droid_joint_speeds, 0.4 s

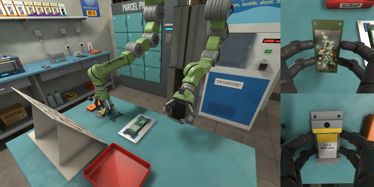R joints 7 15 48 20 31 -100 114, 589 -257 874, 0 0 -100, 1 -100 0, 46, tips 18 -31 147, 18 32 146, -18 32 146, -18 -31 146. L joints -1 -43 60 80 16 -61 106, 539 187 955, 71 -2 -70, -2 -100 0, 43, tips 18 29 131, 18 -29 131, -18 -29 131, -18 29 131. Torso joints 815. Base. Camera 991 345 1357, -69 -54 -48, -59 81 -5

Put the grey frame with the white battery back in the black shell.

[-0.03, -0.09, 0.20, 0.00, 0.07, -0.15, 0.10, 0.75, 0.000, -0.010, 0.004, 0.000, 0.013, 0.007, 0.000, 0.014, 0.005, 0.000, -0.013, 0.005, 0.00, 0.00, 0.00, 0.00, 0.00, 0.00, 0.00, 0.78, 0.000, 0.000, 0.000, 0.000, 0.000, 0.000, 0.000, 0.000, 0.000, 0.000, 0.000, 0.000, 0.000, 0.000, 0.000, 0.000]
